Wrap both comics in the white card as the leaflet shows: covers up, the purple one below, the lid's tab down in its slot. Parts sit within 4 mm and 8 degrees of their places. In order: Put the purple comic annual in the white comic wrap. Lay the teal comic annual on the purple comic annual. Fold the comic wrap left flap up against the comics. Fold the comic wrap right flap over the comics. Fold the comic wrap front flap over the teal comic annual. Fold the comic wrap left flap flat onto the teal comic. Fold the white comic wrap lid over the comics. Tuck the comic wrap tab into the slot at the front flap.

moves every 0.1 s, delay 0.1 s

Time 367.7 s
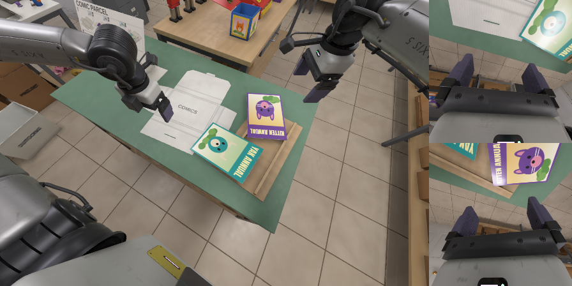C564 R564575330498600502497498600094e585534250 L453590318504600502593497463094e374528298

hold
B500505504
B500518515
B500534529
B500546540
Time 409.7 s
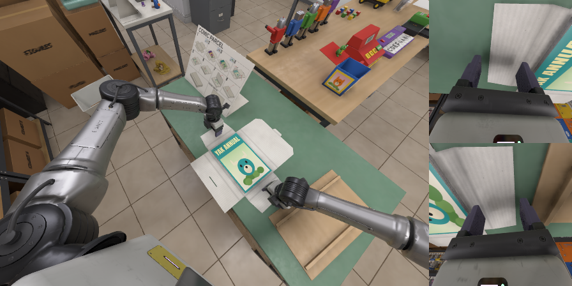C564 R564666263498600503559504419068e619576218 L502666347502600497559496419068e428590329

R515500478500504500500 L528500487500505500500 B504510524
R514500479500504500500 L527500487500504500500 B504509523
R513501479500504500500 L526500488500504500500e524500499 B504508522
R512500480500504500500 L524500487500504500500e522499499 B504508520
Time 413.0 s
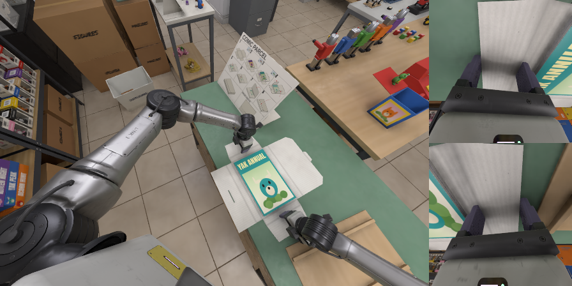C564 R578671238502600508548506412069e627583184 L534671328507600497539494408069e455595325

R498494503515501492500 L501494497497499484500
R499493504516502493500 L502494496496498483500
R499492504515504495500 L503493496495496485500
R501492504513508499500 L504493497493493489500
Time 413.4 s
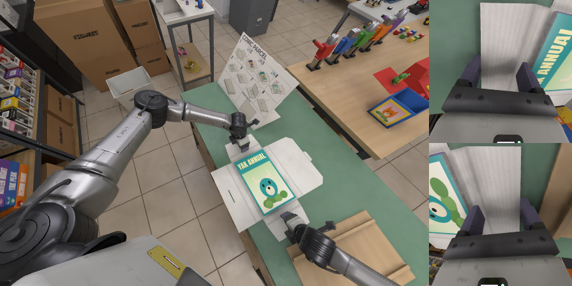C564 R578669238512596527546518413070e627586178 L534668328529596493541482410069e444597327

R501491504511510503500 L504492498491490493500
R501489505509506507500e500494485 L503491497489494498500
R498489506506501510500 L503490495489499502500
R497490507503498511500 L504492493490503504500
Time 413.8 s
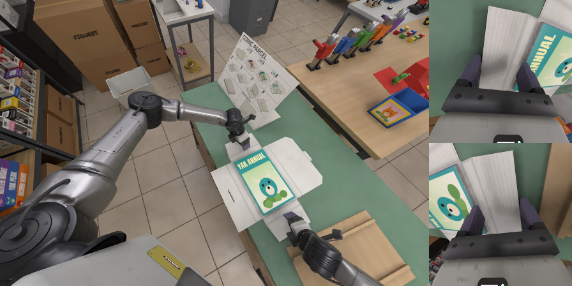C564 R578664239507593536536531412068e627584171 L535664327533593484547469417068e442598327

R497493505500496510489 L503493494493504506489
R497492504498495508500 L501492495495505507500
R497490505497494507460 L502490494496506507460
R496491506497494507460 L503491493497506507460
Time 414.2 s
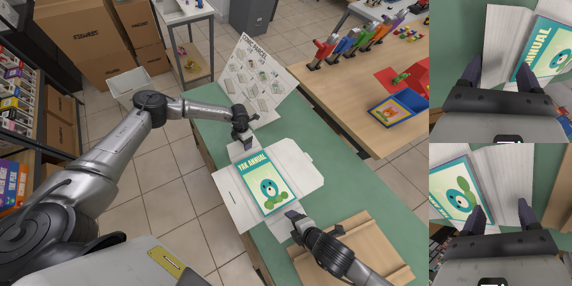C564 R577661241493594534538534414054e627580170 L536661325522594474544466417061e448596327

R496494507496495505460 L503493492499505507460
R496498506493497502460 L503497493503503507460
R497501505490498498464 L502501495507502506460
R498502504490499496500e500495530 L502502496509501505466
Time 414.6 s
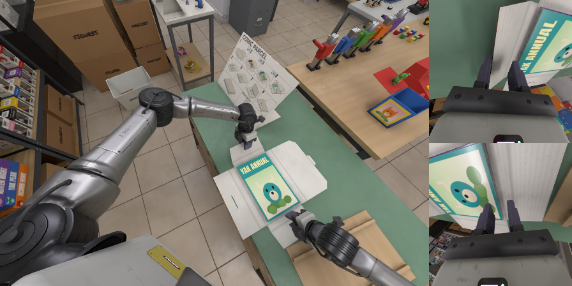C564 R575660244489596524542527413018e628579177 L537660322512596476542474413025e453593326

R499501503491500496500e500496525 L501502496509500504500
R500500501494500497500 L501501497505500503500
R500500500498500499500
hold
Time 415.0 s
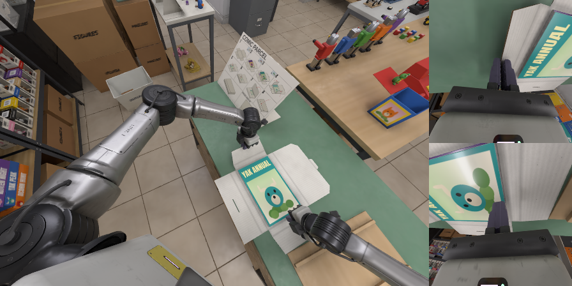C564 R575660244493598516543517411000e628577184 L538660321508598484543482411006e456592326

hold
hold
R502504493500500500540 L498501505
R505508486500500500540 L495501509
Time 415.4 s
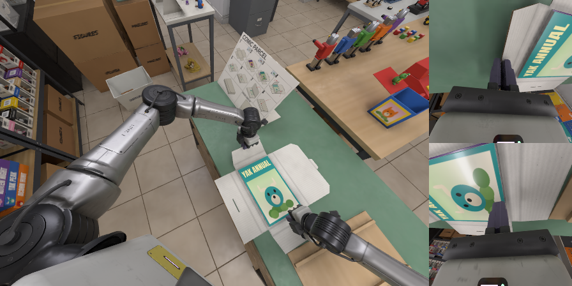C564 R575660244493598516543518411000e628578182 L538660321508598484543482411005e455592326

R507511482500500500540 L494501511
R507512482499500500540 L494501511
R507511486495500498540 L494500512
R505510490491500495540 L494500512
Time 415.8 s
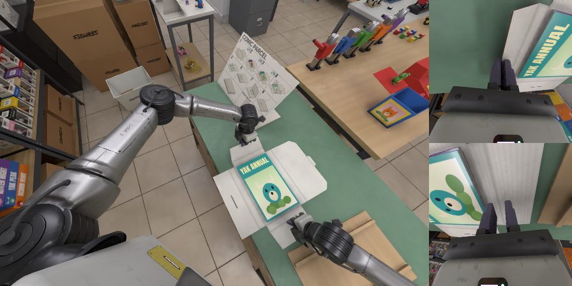C564 R578665236494599513543514411028e628579177 L535660326508598483543481411005e453591327

R502507495491500495540e500499518 L494500512
R501505497494501497500 L495500510
R501502499497501499500 L497501506
hold
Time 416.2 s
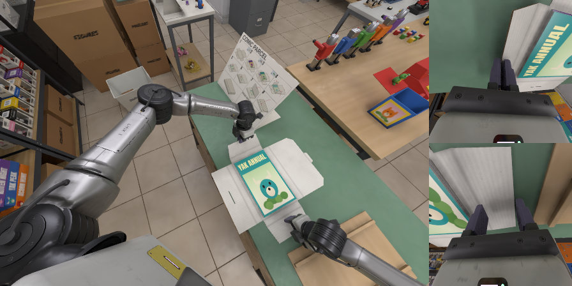C564 R579668235498600504543504410064e628579182 L533660330508598483543482411005e452591327

hold
hold
R499505500499497500500
R497511501499494501500e499509503
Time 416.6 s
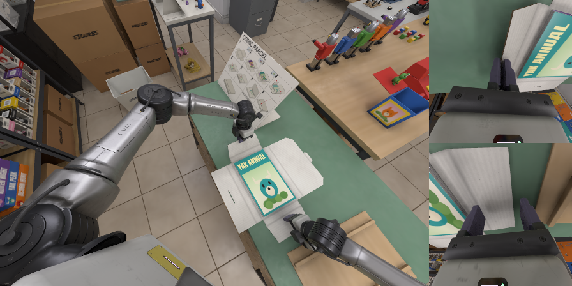C564 R579668235498600503544503410068e628580182 L533660330508598483543482411005e452591327

R497511502e498512501
R497508503e498510502
R498504505e499506503
R498502506e499503506
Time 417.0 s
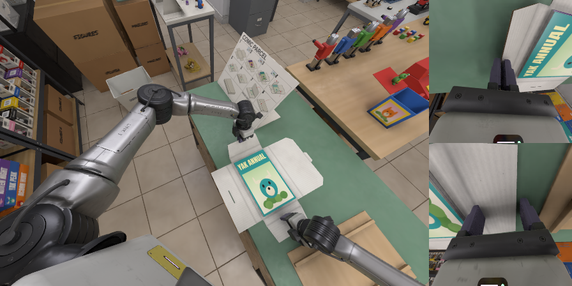C564 R578672236498600502547503412069e627584183 L533660330508598484543482411005e452591327

R497502507
R496502508
hold
hold
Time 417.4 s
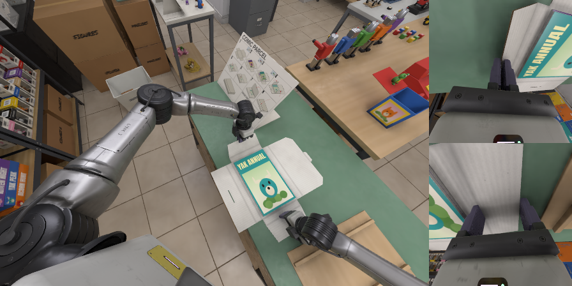C564 R577672237498600502547502412069e627584186 L533660330508598484543482411005e452591327

hold
R498501504
hold
R497501505
R497501505
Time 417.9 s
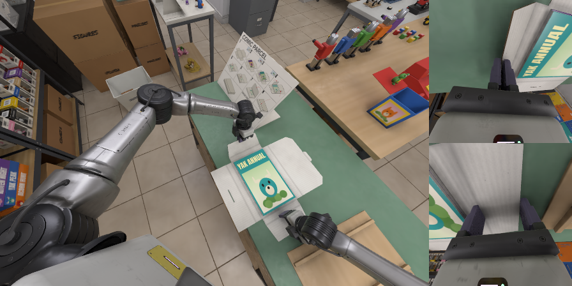C564 R577672238498600502547502412069e627584186 L533660330508598484543482411005e452591327

hold
hold
hold
R497500504502499500500
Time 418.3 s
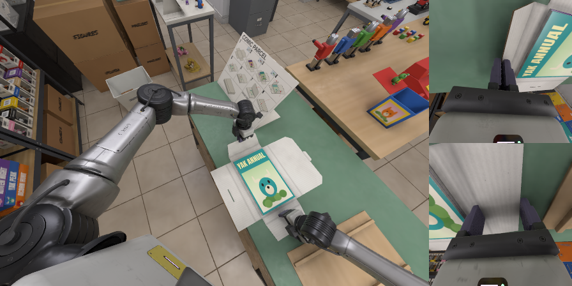C564 R577672238498600502547502412069e627584187 L533660330508598484543482411004e452591327

R497499505503499499500
R497497505505499498500
R498496503508500496500
R499495502512501494500
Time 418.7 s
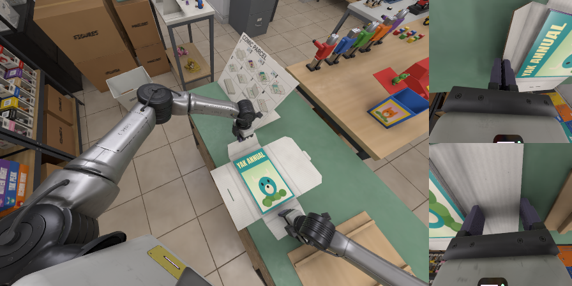C564 R577671239502600508547506412069e627585185 L533660330508598484543482411004e452591327

R499494502515501492500
R498494502515501493500
R498494502512501494500
R499496502507501496500
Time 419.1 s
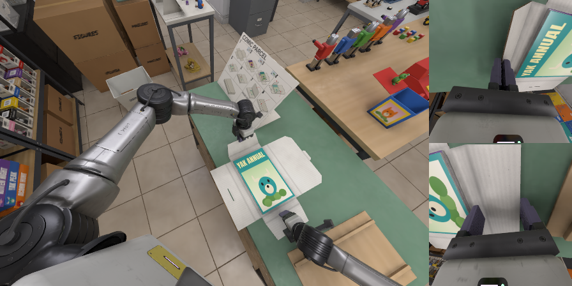C564 R577669239513596526547517413069e626588180 L533660330508598484543482411004e452591327

hold
hold
R499498503504503502500
R500496504506505503500
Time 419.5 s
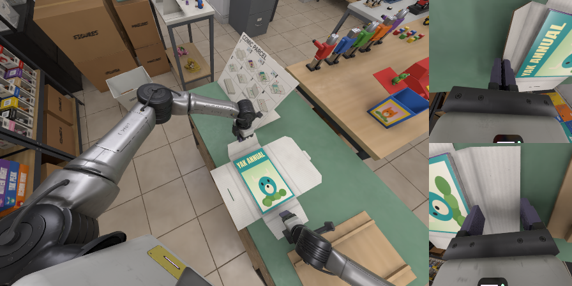C564 R577668239514595529545520413070e626588179 L533660330508598484543482411004e452591327

R501495503507507503500e500498493
R503494500507509504500
R502492500506505506500
R499491500503500508500
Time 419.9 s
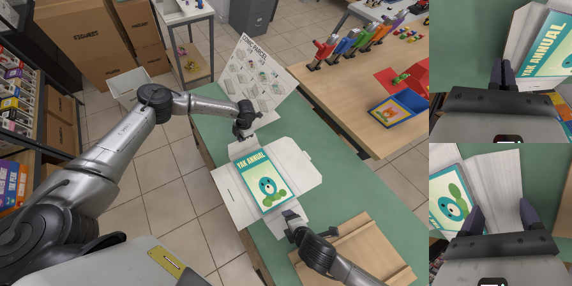C564 R577665241511592537535531412068e626587174 L533659330508598484543482411004e452591327

R498492501500496509500
R498494502499495509500
R499497501499497506500
hold
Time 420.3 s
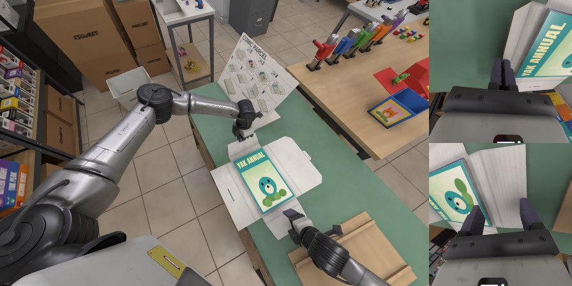C564 R576663241499593537536535413068e627584170 L533659330508598484543482411004e452591327

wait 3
R500500498
hold
R500501498
hold
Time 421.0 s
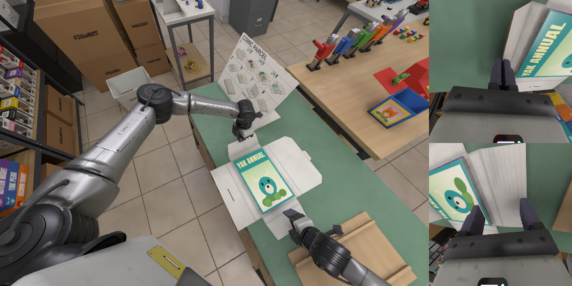C564 R576663241498593536536535413068e627584170 L533659330508598484543482411004e452591327

hold
hold
R501501497495498500514
R502504495490496500500
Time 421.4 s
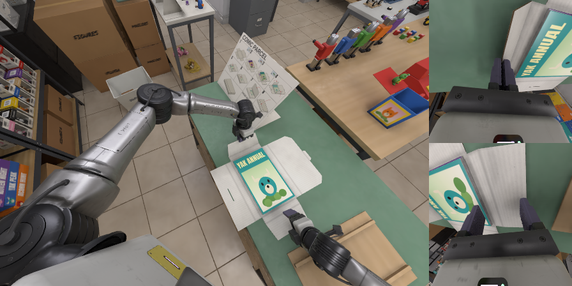C564 R577663241498594534537532413068e627583171 L533659330508598484543482411004e452591327

R502507495487495499500
R502510495486494499500
R500512497485494500500e501497527
R499514498486495500500e499499531
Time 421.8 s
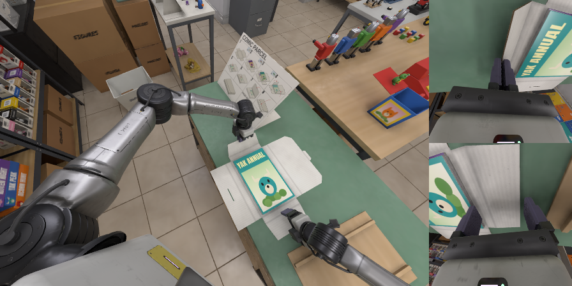C564 R577667239496599514544514412082e627582180 L533660330508598484543482411004e452591327

R499512499490496499500
R499510499494498500500
R499506501
R498503503
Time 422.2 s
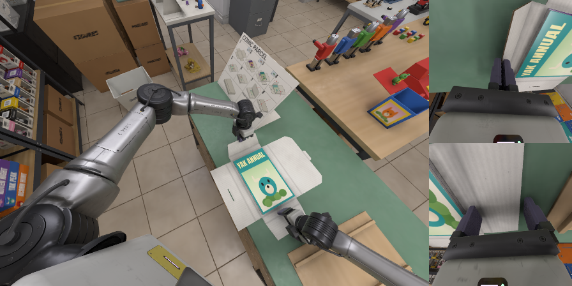C564 R577671239496600503548505412083e627583187 L533660330508598484543482411004e452591327

R498502504
R497502506501499500500
L500503498
hold
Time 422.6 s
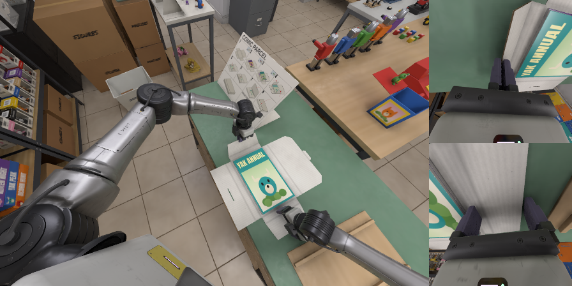C564 R576672240498600502548503412083e626583189 L533659330508598484543482412004e452591327

hold
R499501502
R499500502
R499498502506500498500
R499497501509501494500
R499496501511502492500
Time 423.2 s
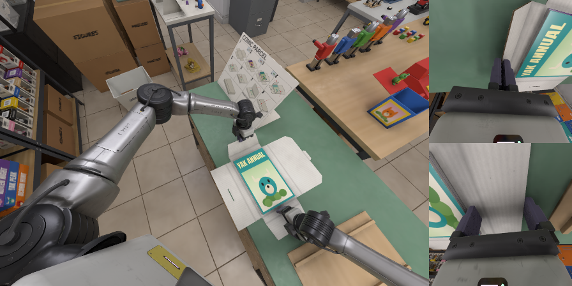C564 R576671241502600508547506412083e626584188 L533659330508598484543482412004e452591327

R499496502512503492500
R501495503511507494500
R502494503510510497495
R502491502511508501500
